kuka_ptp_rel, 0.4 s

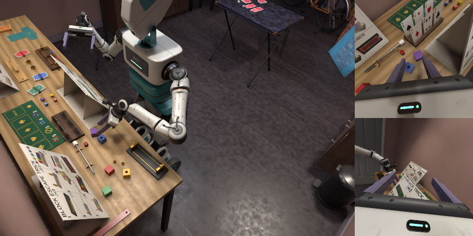R joints 0 37 56 134 -60 83 -29, 339 -266 370, 57 82 -7, 82 -56 13, 128. L joints 68 49 -81 129 -131 63 45, 460 68 87, 48 -40 -78, -63 -77 1, 58. Torso joints 371. Base. Camera 776 916 1192, -48 -44 -76, -74 67 8

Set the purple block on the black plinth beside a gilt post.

L: PTP_REL {A1 -0.59, A2 -7.74, A3 -0.55, A4 -3.20, A5 -4.36, A6 5.26, A7 5.93}
